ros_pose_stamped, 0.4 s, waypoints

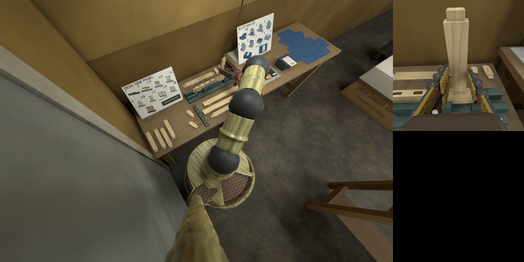R 602 -631 188, 89 -14 -42, -15 -99 1, 33. Base. Camera 21 146 1041, 30 -25 -92, -63 -77 0
pose: {position: {x: 0.6017, y: -0.6314, z: 0.1875}, orientation: {x: 0.842, y: -0.060, z: 0.535, w: 0.043}}
gripper: {position: 0.0331}
base: {forward: 0.0000, left: 0.0000, turn_left: 0.000}

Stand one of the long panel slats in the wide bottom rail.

pose: {position: {x: 0.6022, y: -0.6319, z: 0.1772}, orientation: {x: 0.843, y: -0.056, z: 0.534, w: 0.039}}
gripper: {position: 0.0238}
